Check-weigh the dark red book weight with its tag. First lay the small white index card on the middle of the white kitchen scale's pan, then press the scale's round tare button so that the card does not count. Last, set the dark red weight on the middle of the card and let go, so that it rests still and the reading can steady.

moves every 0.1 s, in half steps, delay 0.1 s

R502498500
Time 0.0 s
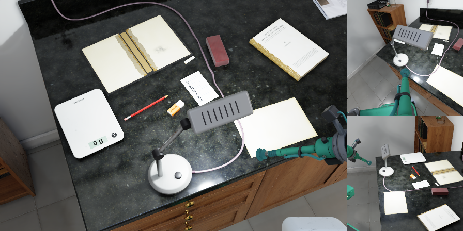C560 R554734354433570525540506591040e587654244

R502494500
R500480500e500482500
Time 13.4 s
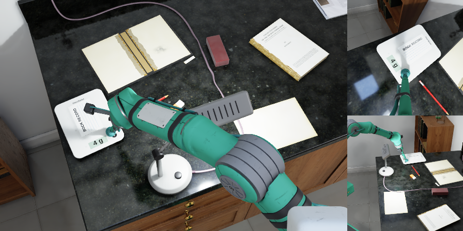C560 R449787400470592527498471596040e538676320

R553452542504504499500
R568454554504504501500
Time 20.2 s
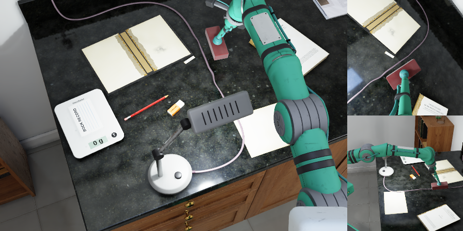C560 R535773480480591535518468593000e571699359

R434462454502498502500
R421468444504496501500
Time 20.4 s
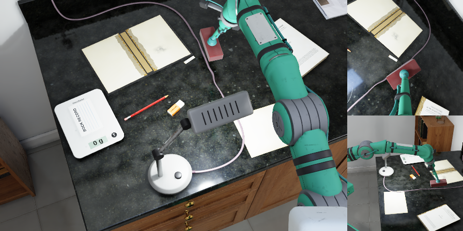C560 R528770476479591536517467593000e568693355

R417470441504494501500
R414472440504494501500
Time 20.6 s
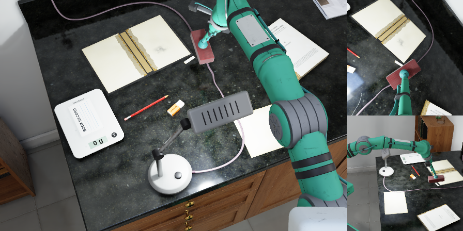C560 R521768472479591537516466593000e566690352

R415474442504494501500
R416478439502494502500
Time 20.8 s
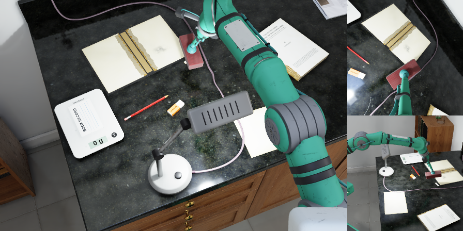C560 R509765463478590538514465592000e561683345

R417480441503494504500
R415482442503492504500
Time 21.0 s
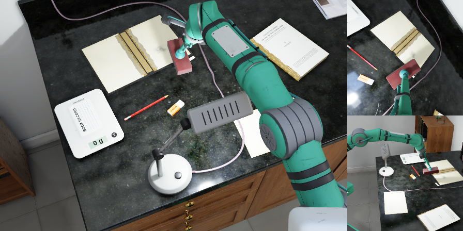C560 R499764457477590538512464593000e557680341

R414488440500492502500
R412488440500492502500
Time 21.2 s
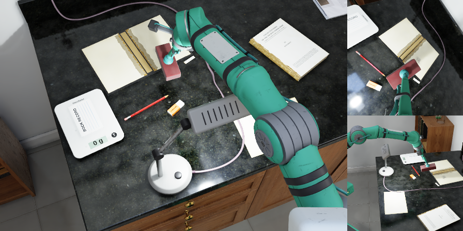C560 R490763450475589538509463593000e554679338

R412490440499492504500
R413490442499492504500
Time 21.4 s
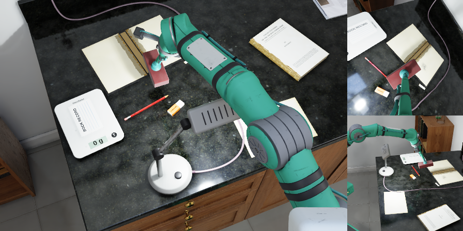C560 R482763445474589537507464593000e552679336

R415494444498492502500
R413498442496492501500
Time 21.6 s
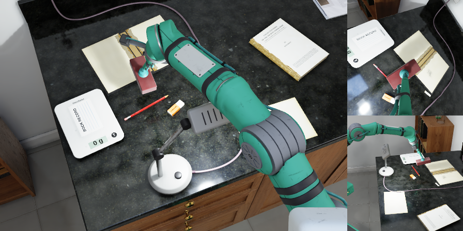C560 R470763437472589535504465594000e546680333

R413502442496492501500
R411504445496492501500
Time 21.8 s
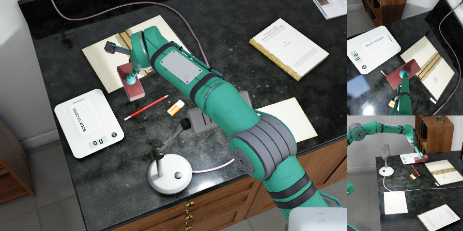C560 R460764431472590532501467594000e541682332

R412508446496494501500
R412512450496494501500
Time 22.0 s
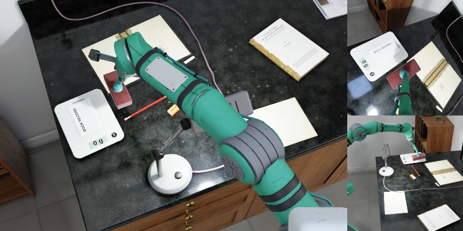C560 R450766425471591530499469595000e535687331

R415518452496494501500
R425524462496496501500
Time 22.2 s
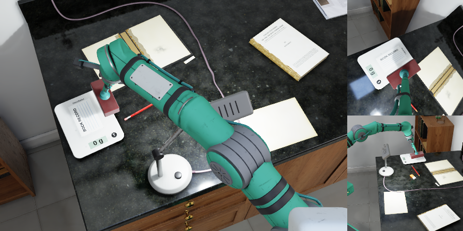C560 R440768419471592527497471596000e529693331

R437526472498498500500
R458522486
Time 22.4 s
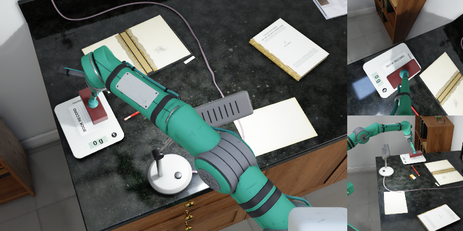C560 R432772415472593525495473596000e524701331

R476514495500498502500
R490508500
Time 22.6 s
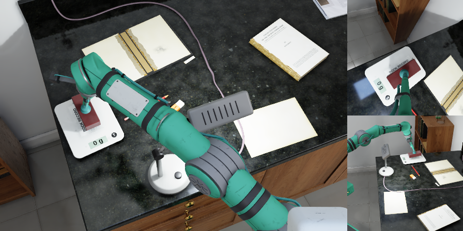C560 R429775414472593525495473596000e522703331

R496508503
R500508502
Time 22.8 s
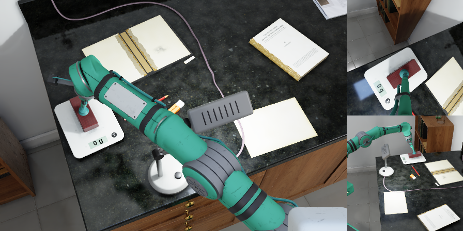C560 R427778414472593524494473596000e521707332

R502504502
R502502502
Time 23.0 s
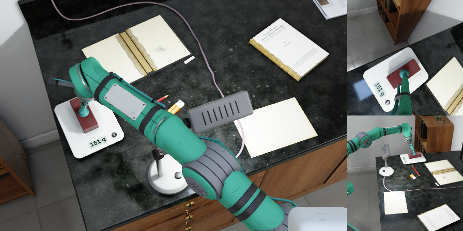C560 R427779414472593524494473596000e521707332

hold
hold
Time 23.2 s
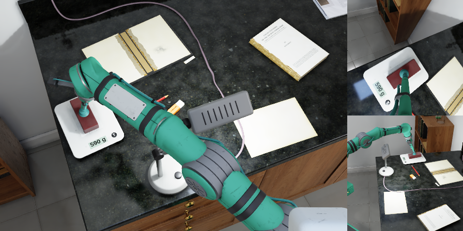C560 R427779414472593524494473596000e521708332

R500500502
R498506502502500502530
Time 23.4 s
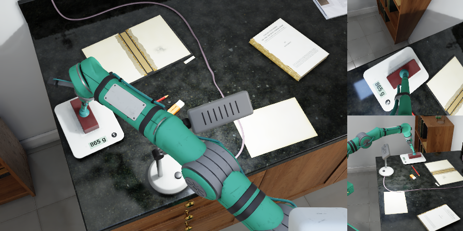C560 R427779414472593524494473596000e521708332

hold
hold
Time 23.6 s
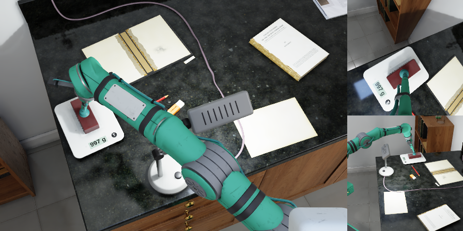C560 R427780414473593524494473596000e521709332

hold
hold
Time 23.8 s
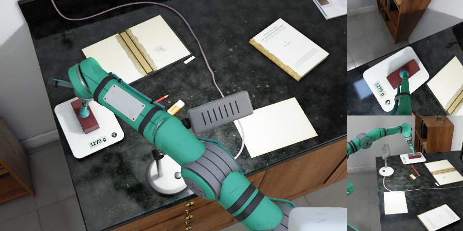C560 R427780414472593524494473596040e521708332

R502498500
hold
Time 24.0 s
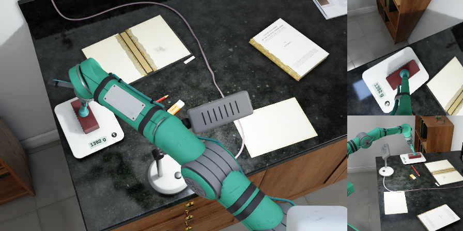C560 R427780414472593525494473596040e521707332

hold
R504496499
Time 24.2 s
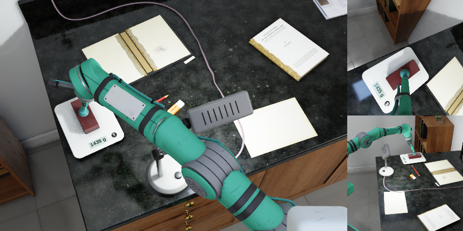C560 R427780414472593525494472596040e521707332

R504482499
R504464499
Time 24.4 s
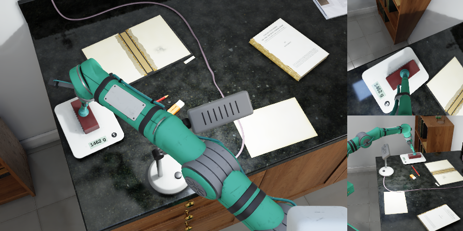C560 R427780414472593525494473596040e521706332

R507448494500500502500
R514440487
